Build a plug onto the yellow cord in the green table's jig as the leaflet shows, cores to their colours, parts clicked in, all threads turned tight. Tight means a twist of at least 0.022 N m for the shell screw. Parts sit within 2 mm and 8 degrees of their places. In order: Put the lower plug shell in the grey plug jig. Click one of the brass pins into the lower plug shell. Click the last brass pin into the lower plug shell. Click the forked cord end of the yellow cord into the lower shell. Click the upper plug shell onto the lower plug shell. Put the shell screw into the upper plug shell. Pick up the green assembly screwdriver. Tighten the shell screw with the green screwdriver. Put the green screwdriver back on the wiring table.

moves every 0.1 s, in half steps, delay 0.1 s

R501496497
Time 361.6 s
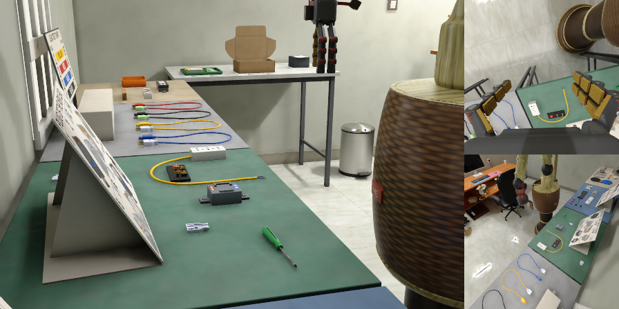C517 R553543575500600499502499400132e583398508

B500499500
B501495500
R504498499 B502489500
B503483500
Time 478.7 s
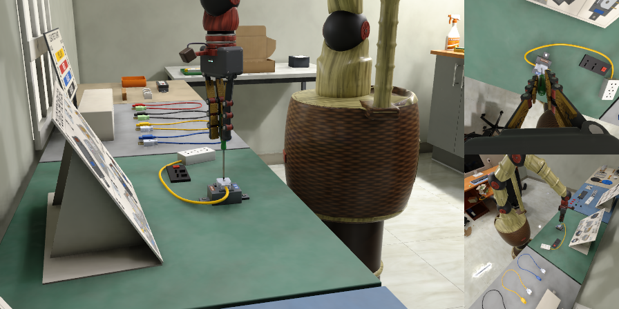C517 R491567509501600500439501579015e542430573

R501500504500588500500
R501500504500612500500
R501500504500618500500
R502500506500620500500
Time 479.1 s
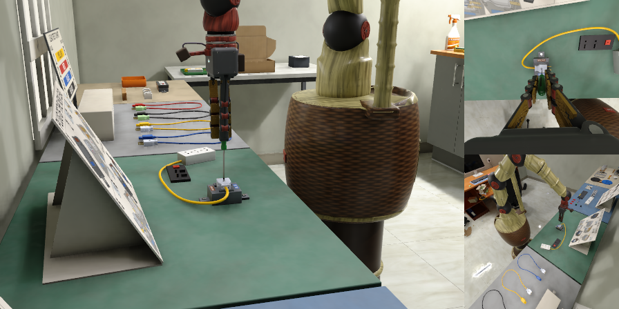C517 R491567510501600500485500599015e542430573

R502500506498618501500
R502500506500618500500
R504500505500618500500
R503500503500618500500
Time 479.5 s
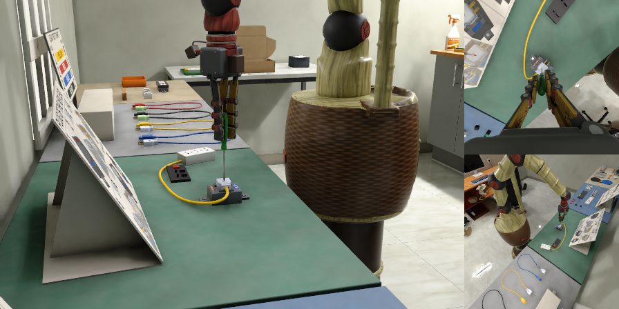C517 R491567510500600499564500577015e542429573

R503500503500618500500
R503500503500620500500
R505500502500620500500
R505500502500618500500
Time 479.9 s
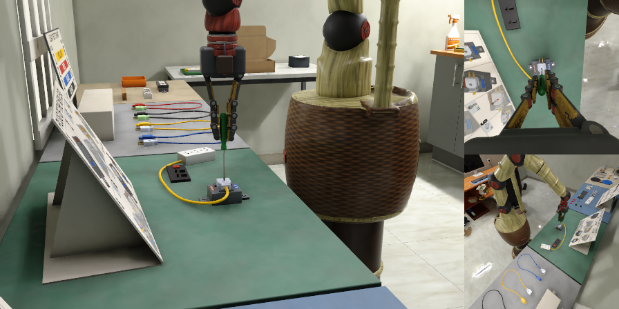C517 R491567510500600499600500504015e542429573

R505500502500618500500
R504500501500618500500
R504500501500618500500
R503500501500618500500
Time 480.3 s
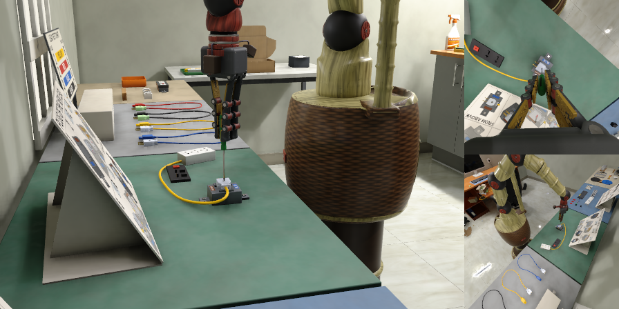C517 R492567510500600500570500429015e543429573

R503500501500620500500
R502500499500620500500
R502500499500618500500
R502500499500618500500
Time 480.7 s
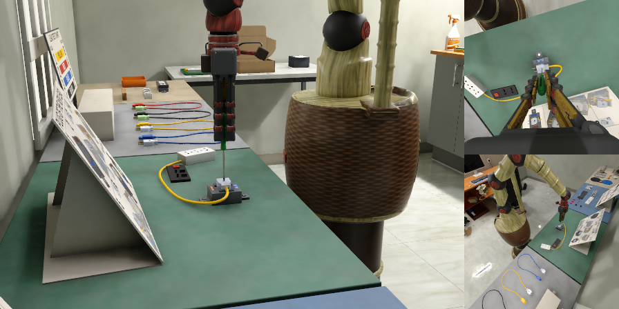C517 R492567510500600501483501401015e542430572

R503500501498618501500
R501500502499618503500
R501500502500618500500
R500500500500620500500
